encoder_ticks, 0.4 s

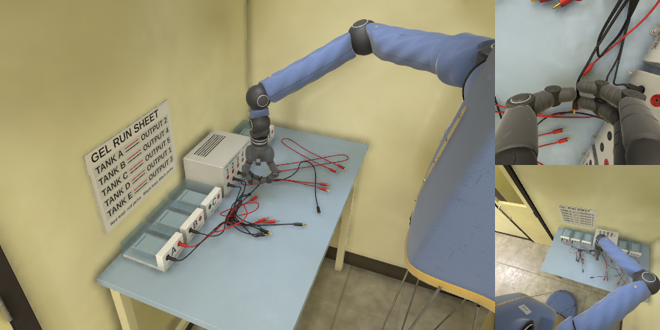R joints 84 42 -109 94 -67 -6 120, 766 -290 70, 0 1 -100, 93 36 0, 1, tips 0 -13 159, 15 9 159, -15 12 160. Torso joints 902. Base. Camera 136 843 1016, 43 -71 -55, -86 -51 -2
3002,2529,811,3114,1283,1982,3410,1,0,-13,159,15,9,159,-15,12,160,902,0,0,2048

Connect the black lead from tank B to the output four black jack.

3001,2557,812,3102,1284,1987,3372,0,0,-8,155,15,7,158,-15,6,158,902,0,0,2048
